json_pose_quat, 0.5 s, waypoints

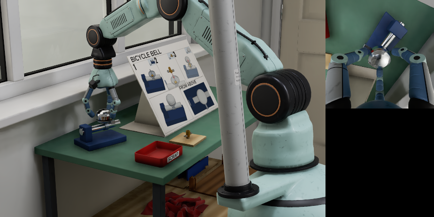R 599 100 104, 1 0 -100, 99 13 1, 63, tips 0 -40 146, 34 20 147, -34 20 146. Camera -856 997 612, 76 -59 -28, -62 -79 -1
{"arm": {"position": [0.599, 0.100, 0.104], "rotation": [0.002, 0.659, 0.752, 0.003], "gripper": 0.063, "thumb": [0.000, -0.040, 0.146], "index": [0.034, 0.020, 0.147], "middle": [-0.034, 0.020, 0.146]}}

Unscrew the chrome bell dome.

{"arm": {"position": [0.600, 0.100, 0.103], "rotation": [0.000, 0.939, 0.343, 0.003], "thumb": [0.000, -0.039, 0.146]}}
